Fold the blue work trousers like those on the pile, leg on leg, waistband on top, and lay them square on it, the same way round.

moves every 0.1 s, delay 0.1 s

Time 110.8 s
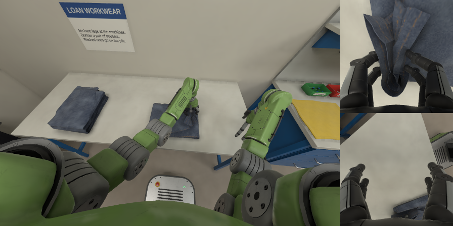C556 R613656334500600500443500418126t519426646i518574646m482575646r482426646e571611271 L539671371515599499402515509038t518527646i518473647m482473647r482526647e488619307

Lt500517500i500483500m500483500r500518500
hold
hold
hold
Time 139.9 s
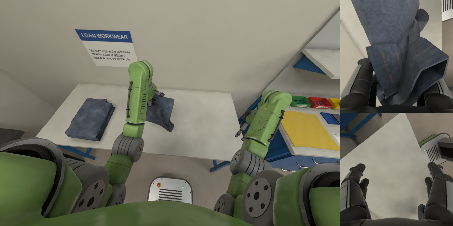C556 R613656333500600500443500418126t519426646i518574646m482575646r482426646e571611271 L475633365503597523458522412009t518514646i518490644m482490644r482516645e461616289

L487488492504490497500
L486486490505491497500
L485485488506492497500
L484482487507492497500
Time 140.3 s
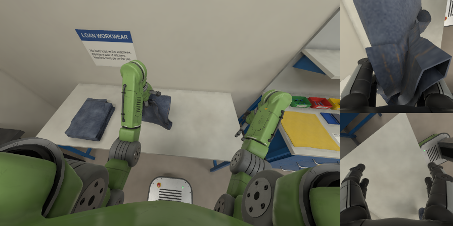C556 R613656333500600500443500418126t519426646i518574646m482575646r482426646e571611271 L470629362503595530471529409009t518514646i518490644m482490644r482516645e459616285

L483481485507492496500
L482479484507491496500
L482480483506492496500
L484482486505493497500
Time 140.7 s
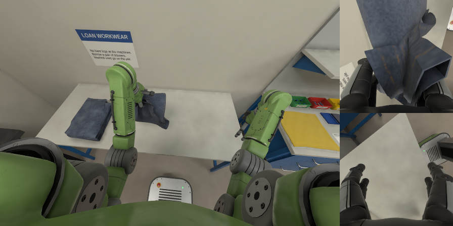C556 R613656333500600500443500418126t519426646i518574646m482575646r482426646e571611271 L463621357504592540484540410009t518514646i518490644m482490644r482516645e456618278

L488486489503495498500
L494492494502497499500
L498496497
hold
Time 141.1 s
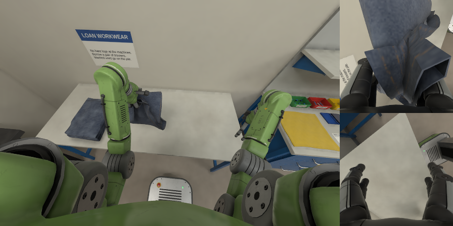C556 R613656334500600500443500418126t519426646i518574646m482575646r482426646e571611271 L459617354503590543490544411009t518514646i518490644m482490644r482515645e455617275

hold
hold
hold
L500498497
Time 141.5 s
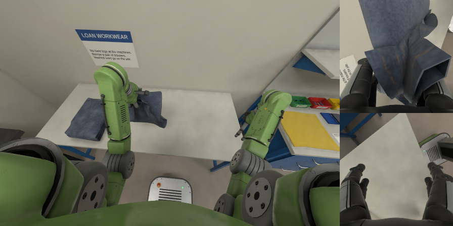C556 R613656333500600500443500418126t519426646i518574646m482575646r482426646e571611271 L459617354503590543489543411009t518514646i518490644m482490644r482516645e455617274

hold
L500498497
hold
L500497498
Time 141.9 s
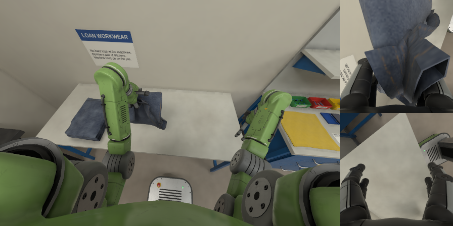C556 R613656334500600500443500418126t519426646i518574646m482575646r482426646e571611271 L459617354503590543489543411009t518514646i518490644m482490644r482515645e455617274

hold
hold
hold
hold
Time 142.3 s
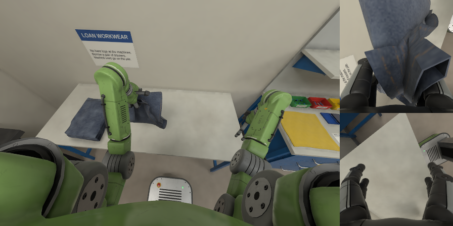C556 R613656334500600500443500418126t519426646i518574646m482575646r482426646e571611271 L459617354503590543489543411009t518514646i518490644m482490644r482515645e455617274

hold
hold
hold
hold
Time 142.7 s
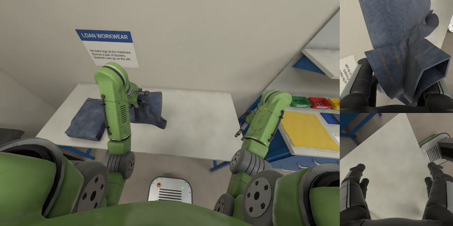C556 R613656334500600500443500418126t519426646i518574646m482575646r482426646e571611271 L459617354503590543489543411009t518514646i518490644m482490644r482515645e455617274

hold
hold
B499503500
B498509500
